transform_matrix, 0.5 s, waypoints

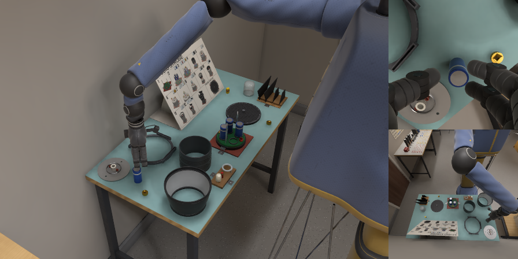R 785 65 878, 0 0 -100, -64 76 0, 33, tips 0 -28 176, 15 27 178, -15 27 178. Base. Camera -36 996 2070, 40 -65 -65, -85 -52 0
matrix: -0.764 -0.645 -0.005 0.785 -0.645 0.764 0.001 0.065 0.003 0.004 -1.000 0.878; gripper: 0.033; thumb: 0.000 -0.028 0.176; index: 0.015 0.027 0.178; middle: -0.015 0.027 0.178
base: 0.000 0.000 0.000

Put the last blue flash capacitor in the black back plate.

matrix: -0.711 -0.703 0.001 0.795 -0.703 0.711 0.006 0.085 -0.005 0.004 -1.000 0.876; middle: -0.015 0.026 0.178
